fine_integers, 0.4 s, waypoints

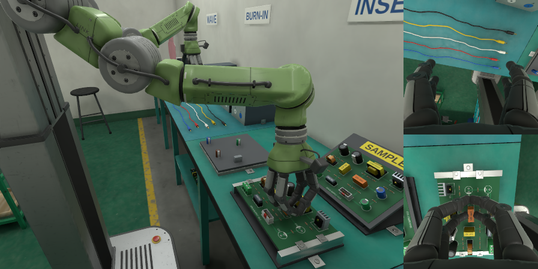R 447 -400 866, 0 -24 -97, -100 1 0, 0, tips 19 -7 143, 18 4 142, -18 11 146, -18 -12 145. L 429 348 1017, -1 0 -100, 18 -98 0, 126, tips 18 74 147, 18 -74 147, -18 -74 147, -18 74 147. Base. Camera 165 -694 1227, 25 86 -44, 96 -29 -3
44743,-40010,86610,20833,-20989,2546,0,1850,-659,14262,1842,405,14173,-1842,1128,14550,-1842,-1154,14542,42939,34793,101674,-31259,-2814,86,12610,1842,7401,14657,1842,-7409,14653,-1842,-7409,14653,-1842,7409,14653,0,0,0

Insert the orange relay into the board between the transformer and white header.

44752,-40026,86009,20949,-20910,2605,0,1851,-1107,14366,1842,891,14317,-1842,523,14294,-1842,-544,14283,42931,34835,101662,-31341,-2707,39,12610,1842,7401,14657,1842,-7410,14652,-1842,-7410,14652,-1842,7409,14653,-3,-5,0
